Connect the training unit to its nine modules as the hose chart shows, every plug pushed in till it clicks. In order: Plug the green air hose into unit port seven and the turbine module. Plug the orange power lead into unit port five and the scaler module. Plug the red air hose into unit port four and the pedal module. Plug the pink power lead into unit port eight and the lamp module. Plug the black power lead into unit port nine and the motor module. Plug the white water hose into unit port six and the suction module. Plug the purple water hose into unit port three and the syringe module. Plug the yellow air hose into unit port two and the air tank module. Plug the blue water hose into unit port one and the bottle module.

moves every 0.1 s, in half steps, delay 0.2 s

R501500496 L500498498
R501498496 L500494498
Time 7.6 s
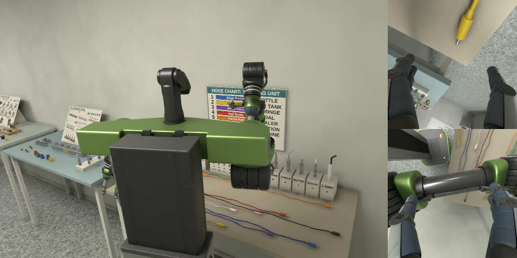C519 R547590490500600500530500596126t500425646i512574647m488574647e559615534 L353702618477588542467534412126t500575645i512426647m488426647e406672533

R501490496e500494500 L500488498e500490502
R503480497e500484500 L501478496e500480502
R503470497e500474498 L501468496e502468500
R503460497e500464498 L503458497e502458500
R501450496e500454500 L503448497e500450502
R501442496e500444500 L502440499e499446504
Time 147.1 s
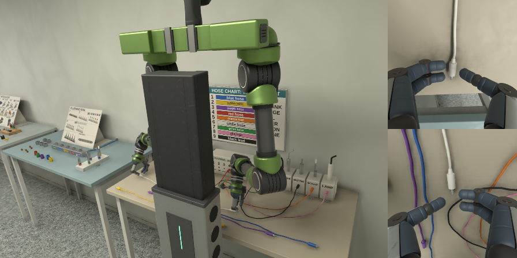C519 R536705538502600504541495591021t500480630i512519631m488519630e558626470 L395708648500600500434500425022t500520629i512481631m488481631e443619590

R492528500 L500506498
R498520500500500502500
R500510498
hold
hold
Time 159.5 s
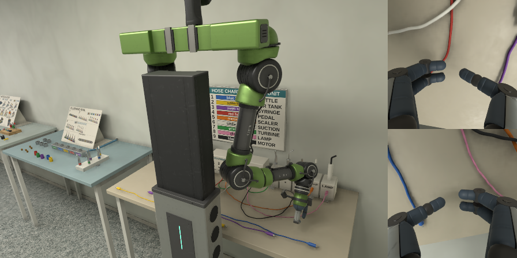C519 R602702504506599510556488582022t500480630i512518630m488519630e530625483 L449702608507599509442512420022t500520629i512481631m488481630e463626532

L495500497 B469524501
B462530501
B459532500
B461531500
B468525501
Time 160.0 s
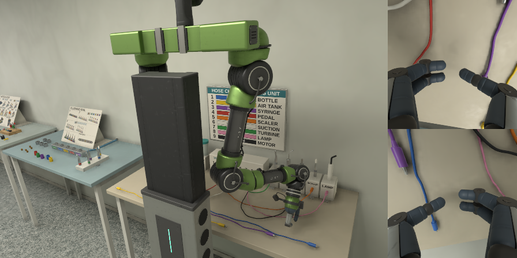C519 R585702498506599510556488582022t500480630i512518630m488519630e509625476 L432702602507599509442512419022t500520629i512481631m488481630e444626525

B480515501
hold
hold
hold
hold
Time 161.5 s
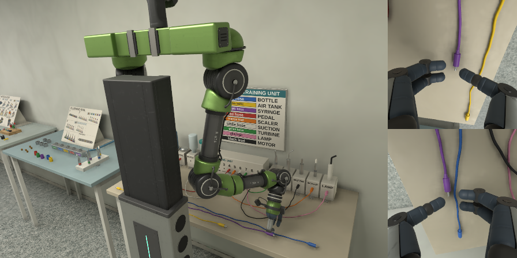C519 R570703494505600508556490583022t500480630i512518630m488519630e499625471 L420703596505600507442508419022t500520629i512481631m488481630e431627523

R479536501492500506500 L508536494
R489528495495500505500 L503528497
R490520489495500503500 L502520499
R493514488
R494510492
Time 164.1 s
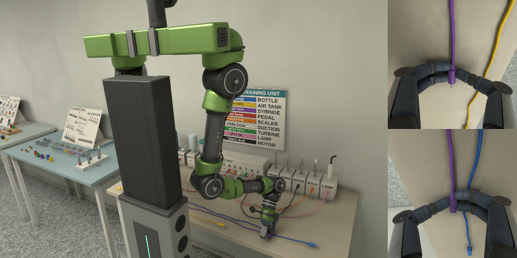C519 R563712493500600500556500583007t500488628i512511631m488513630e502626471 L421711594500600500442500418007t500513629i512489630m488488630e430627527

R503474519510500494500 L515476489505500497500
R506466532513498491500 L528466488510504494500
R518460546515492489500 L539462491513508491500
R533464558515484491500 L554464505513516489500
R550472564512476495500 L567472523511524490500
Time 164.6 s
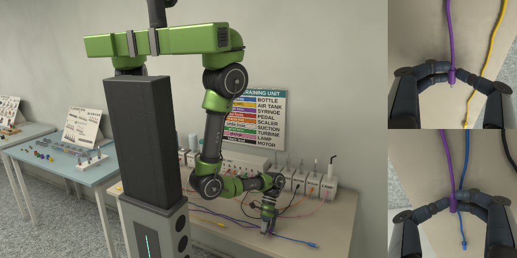C519 R565706498504600506555493583007t500488628i512511631m488513630e500625469 L425706593502600504441504419007t500513629i512489630m488488630e429626521

R558480568507468498500 L577480538508532492500
R558482568502462500500 L585484550506538493500
R552484564500460500500 L589486555503540495500
R549484561500458500500 L589484555503540495500
R547484559498458500500 L588484552503540495500
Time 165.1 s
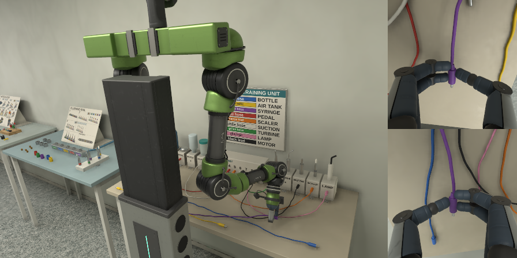C519 R575701511505599513538486591007t500488628i512511631m488513630e509627472 L439701598509599510428513432007t500513629i512489630m488488630e425626523

R545484559496460501500 L585484548503540495500
R543486558492460500500 L584486543503538497500
R542486556487462501500 L581488540500538498500
R540488555484462498500 L578488536500536502500
R538490555484462498500 L577490531499536504500
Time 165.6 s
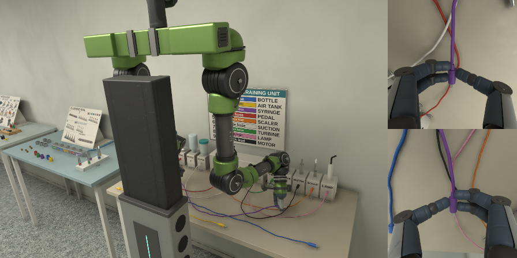C519 R586698524501599511508489599007t500488628i512511631m488513630e521629481 L459698609514599508411517457007t500513629i512489630m488488630e427628536

R534492554488462497500 L576490527499538504500
R532492553494460499500 L577492523499540504500
R530492553498460500500 L578492519500540500500
R526494552500458500500 L579494515501540496500
R523496551500458498500 L578496511502540492500
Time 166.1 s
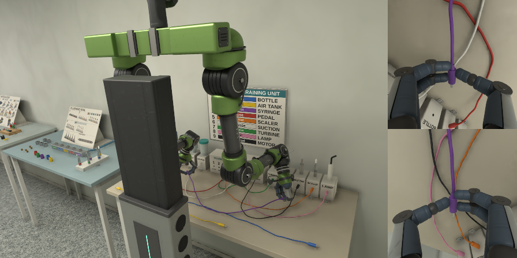C519 R594696537500600501478499598007t500488628i512511631m488513630e532628491 L477696617513599503402514485007t500513629i512489630m488488630e435628549

R517496549500458498500 L574498508500540492500
R511498546500460498500 L574500502500540492500
R507498545500460500500 L573500497499540494500
R502502542500460500500 L572500493499540494500
R498502541500458500500 L570502490498540493500
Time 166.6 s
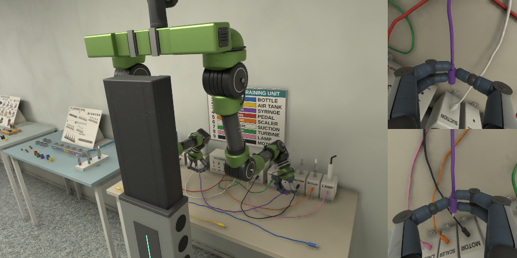C519 R599695548500600500448500586007t500488628i512511631m488513630e536626497 L494695619517598498403517515007t500513629i512489630m488488630e443627555

R498502541502458499500 L570502490498540491500
R498502541502458499500 L570502490498540491500
R500506543502460500500 L571506495498540493500
R505510547500464500500 L571510503497536495500
R512516550500472500500 L564516518499528496500
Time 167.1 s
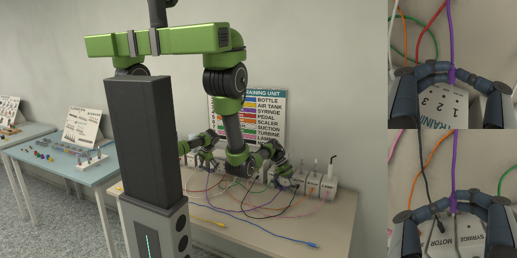C519 R600696558500600500424500565007t500488628i512511631m488513630e536626500 L511696617521597491413522544007t500513629i512489630m488488630e449625559

R521522550500482500500 L553522527499518496500
R521522542 L536522529
R517516531502496499500 L522518526
R508508516 L510510517
R503502505
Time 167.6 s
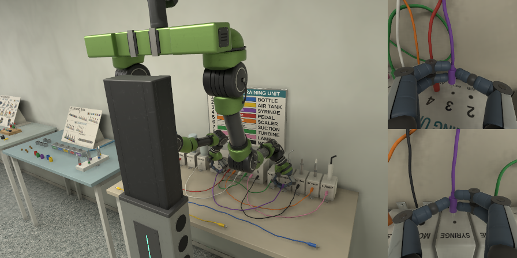C519 R604701570499600499413500549007t500488628i512511631m488513630e542622510 L525701622521597485424526560007t500513629i512489630m488488630e461620567

hold
hold
hold
R501498506500502500500t500507496m500494497 L499496504t500493496i500506497m500507497
R503496511t500510494i500492495m500492496 L502494509500498500500t500490494i500507496m500508496
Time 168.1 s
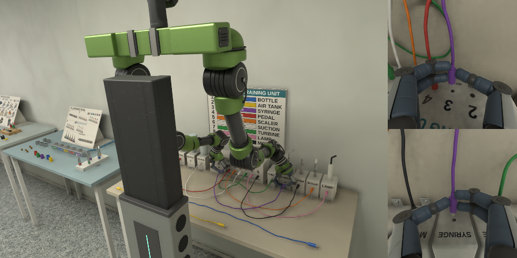C519 R604702571500600500412500548007t500488628i512511631m488513630e542622510 L526701623521597486424526560007t500513629i512489630m488488630e462619568

R506496516i500491495 L503494513
R507496514 L505496514m500508496
R508496516 L507496514i500508496
R509496515 L509496515
R510496517500500500500 L510496517
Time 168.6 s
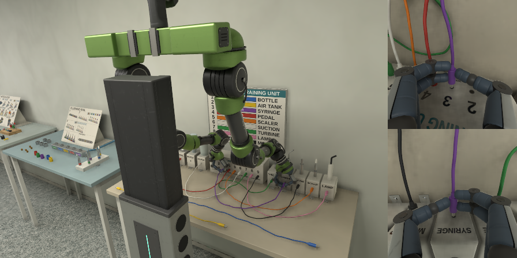C519 R606701573500600500413500549006t500489628i512511631m488513630e544621513 L527701625522597486424526559006t500512628i512490630m488488630e464618570

R513494522 L513496522
R516496527 L518496527
R521494532 L520496530
R520494530 L520494530
L515496522
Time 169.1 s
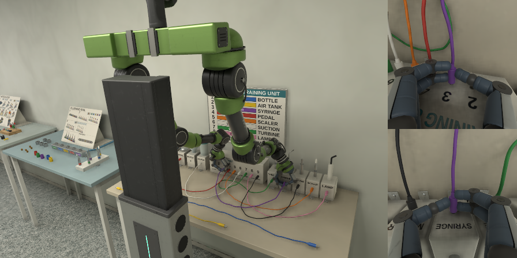C519 R607701576499600499413500549006t500489628i512511631m488513630e547617518 L528701628521597485424526559006t500512628i512489630m488488630e468615574

R507496512 L507496512
R503498505 L501496502
R499498498 L497498495
R496498493 L494498492
R495498495 L494498492
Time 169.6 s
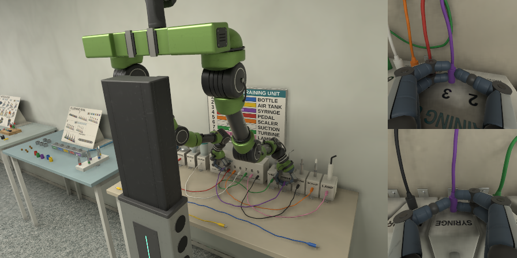C519 R608701576500600500413500549006t500489628i512512631m488513630e547618518 L528701628522597486423525559006t500511628i512489631m488488631e468615574

R495498495
hold
hold
Rt500506497i500494497m500494498
hold
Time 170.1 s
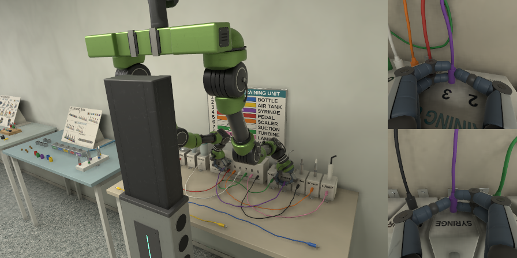C519 R607701576500600500413500549006t500489628i512511631m488513630e546619516 L528701628522597486424526559006t500511628i512489631m488488631e466616572

R497498497t500505498i500495498m500495498 L497498495t500492495i500506496m500507496
R499500498t500499499i500500498m500499498 L497498497t500499498i500501498m500502498
R495494495t500494501i500505500m500504500 L494492492t500506501i500494500m500496500
R489482485t500492501i500507500m500505500 L489482485t500508501i500492500m500494500
R480472474500504500500t500492501i500507500m500505500 L473472477500496500500t500508502i500492501m500493501
R467468467500510500500t500496501i500504500m500503500 L453468474502490500500t500504501i500496500m500496500
R452474461500518500500i500501500 L423476477501482502500
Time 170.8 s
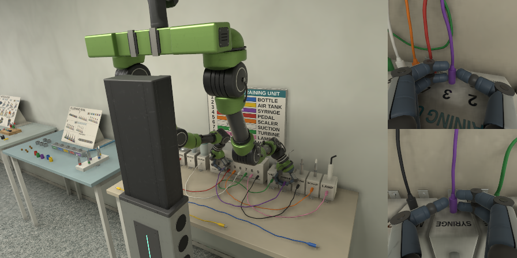C519 R607700575500600500413500549015t500484629i512515631m488516630e545620515 L528700627521597486424526559014t500516628i512485630m488485630e465617571

R437484456500524500500 L396486481501474504500
R429492452500530500500 L378494485501468504500
R426496451500534500500 L370498485501466504500
R426498451500536500500 L368500486502464507500
R424500450498536501500 L368500484502464507500
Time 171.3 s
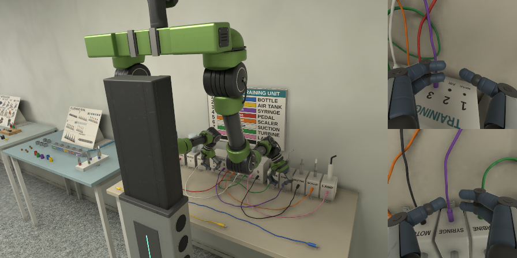C519 R595695565500600500422500563022t500480630i512519631m488519630e535625502 L508695622522597491414523545022t500520629i512481630m488481630e447626559

R426500451498534501500 L370500485501464506500
R426500451500534502500 L370500485501466506500
R426500451501534502500 L370502485501466506500
R426502451503534503500 L370502485501466506500
R427502453509534506500 L370502485501464506500
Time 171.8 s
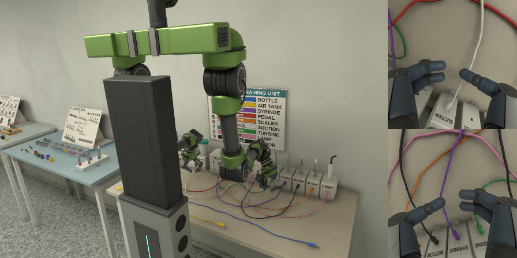C519 R578696555500600500442500581022t500480630i512519631m488519630e528628492 L478695620519598497404519520022t500520629i512481630m488481630e433628547

R429502454516534510500 L369502486500464508500
R429504456520534511500 L372504485500464508500
R430504458520534509500 L372504485500464508500
R431506461519536507500 L370506485501464506500
R433506463515536506500 L369506486499466506500
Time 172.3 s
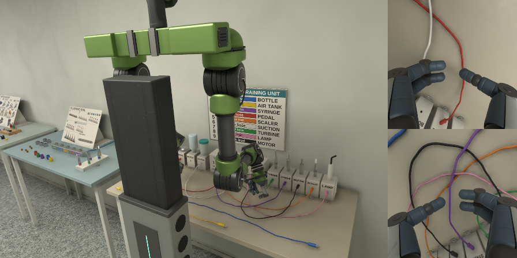C519 R562696545496599511465489593022t500480630i512519631m488519630e520628476 L449696617515599502401515493022t500520629i512481630m488481630e428628536

R432506467512534503500 L369508486498466508500
R433506471508534502500 L371508487498466508500
R434508474506534501500 L369508486498464508500
R434508474503534503500 L369508486498464508500
R435508472501534502500 L369508486496464507500
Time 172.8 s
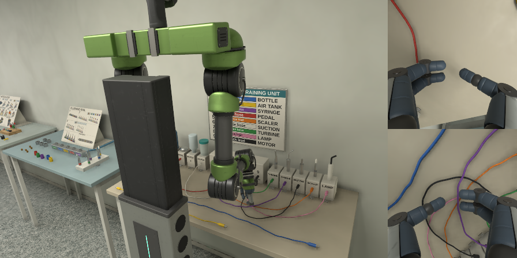C519 R548697539498598521489479597022t500480630i512519631m488519630e516627465 L423698615511599504405512470022t500520629i512481630m488481630e430628533

R433508469500534502500 L369508486496464507500
R430510464498534501500 L369508488496464507500
R428510460493534502500 L369508488496466507500
R425508453491534504500 L371508489497466505500
R425506446486534505500 L373508487497466505500
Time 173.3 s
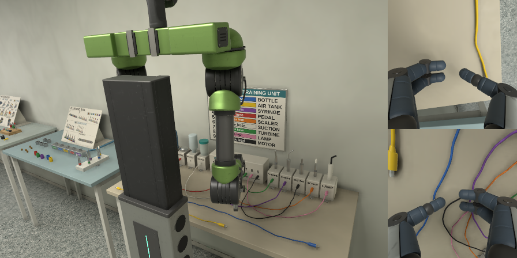C519 R533699533504598521515478596022t500480630i512519631m488519630e517625455 L394700612506600504417507444022t500520629i512481630m488481630e432628539

R425506438484532506500 L379506489497468505500
R427504429479530509500 L389504491495470505500
R430504423479526511500 L399500492495472505500
R432502424481524512500 L405500491495474505500
R442502434485522509500 L419498493497478503500
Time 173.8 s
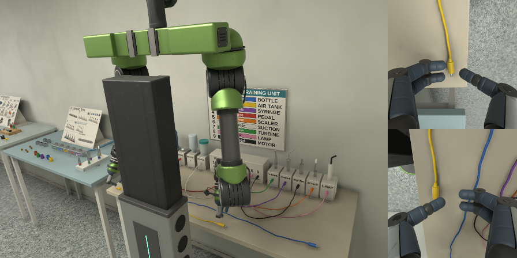C519 R516701520505599510540489591022t500480630i512519631m488519630e524622447 L367702609503600503434504425022t500520629i512481630m488481630e424628551

R457500450492518506500 L437498495497484503500
R473500469 L460498496500490502500
hold
R497500495500502502500
hold
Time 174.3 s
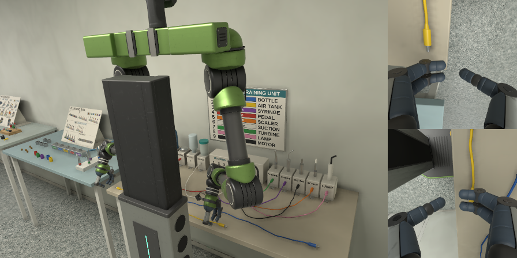C519 R504701507501600500554500584022t500480630i512519631m488519630e531619442 L350702608501600500446500416022t500520629i512481630m488481630e415626560

hold
hold
B504498500
B514491500
L502498499 B525482499
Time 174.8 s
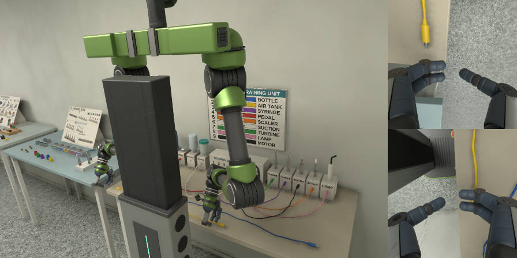C519 R504701507500600499554501584022t500480630i512519631m488519630e531619442 L349702608500600500447500415022t500520629i512481630m488481630e414625560

B532478499
B530479499
B520486499
hold
hold
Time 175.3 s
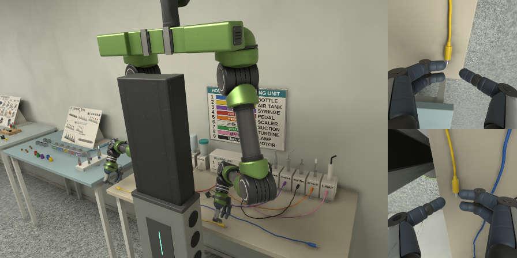C519 R519701513500600499555501584022t500480630i512519631m488519630e545619447 L364701614500600500447500416022t500520629i512481630m488481630e429626566

hold
hold
L507498504
hold
hold
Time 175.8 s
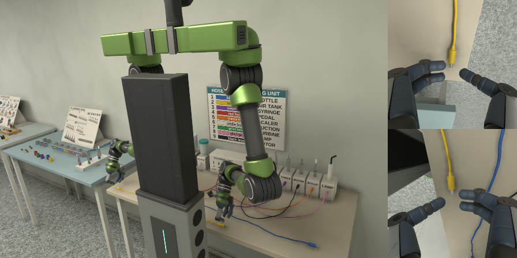C519 R518701512501600500555500584022t500480630i512519631m488519630e547619448 L364702614501600501447501416022t500520629i512481630m488481630e430625567

hold
hold
hold
hold
hold
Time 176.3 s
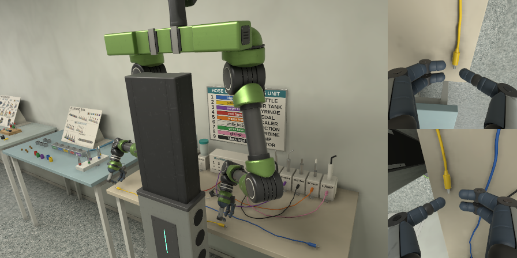C519 R521701513500600499555501584022t500480630i512519631m488519630e547619448 L366701615500600500446500416022t500520629i512481630m488481630e431625567

R493508502 L508508494
R482518506 L513518489500502500500
R471532509 L517530481
R467540508 L514538483500502502500
R473540508502500500500 L510538486500502502500
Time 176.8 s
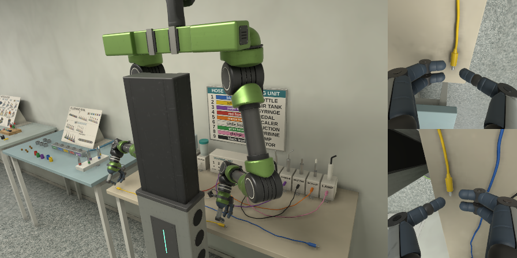C519 R518703514500600499555501584022t500480630i512519631m488519630e549620451 L367704614500600500446500416022t500520629i512481630m488481630e431626566

R483536504 L506532493
R494528501 L503524497
R498520500 L502516499
hold
L500502498
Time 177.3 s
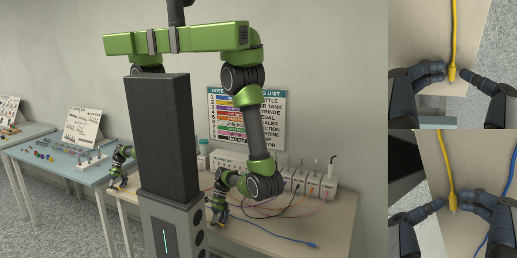C519 R513711515500600500555500584022t500480630i512519631m488519630e550622455 L368711612500600500445500416022t500520629i512481630m488481630e432626566

hold
R502502499
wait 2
R502500499 Lt500500501
R500498498
hold
R500500498 Lt500501501
R502502499
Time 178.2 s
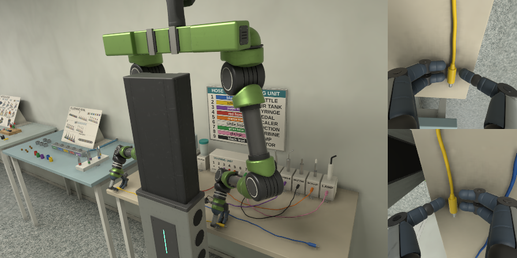C519 R513712516500600500555500584022t500480629i512519631m488519630e550622456 L368712612499600500445500416021t500519629i512481630m488481630e432626566

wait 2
R500502498t500504500i500496500m500496500 Lt500496500i500504500m500504500
Rt500505500i500495500m500495500 Lt500495500m500505500
Rt500505500i500495500 Lt500495500i500505500
Rt500505500i500495500m500495500 Lt500495500i500505500m500505500
Rt500505500i500495500m500495500 Lt500495500i500505500m500505500
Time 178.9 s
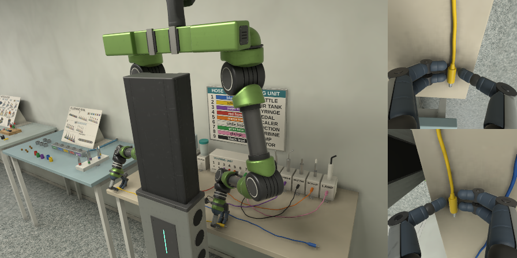C519 R513712515500600500555500584016t500483629i512516631m488516630e550622456 L368712612499600500445500416016t500517629i512484630m488484630e432626566

Rt500499500i500495500m500500501 Lt500501500i500505500m500500501
Rt500501500i500499500m500499500 Lt500499499i500500499m500501499
Rt500503498i500498498m500497498 Lt500497498i500502499m500503498
Rt500507497i500496497m500495497 Lt500493497i500503498m500505497
Rt500508496i500495497m500494497 Lt500493497i500504498
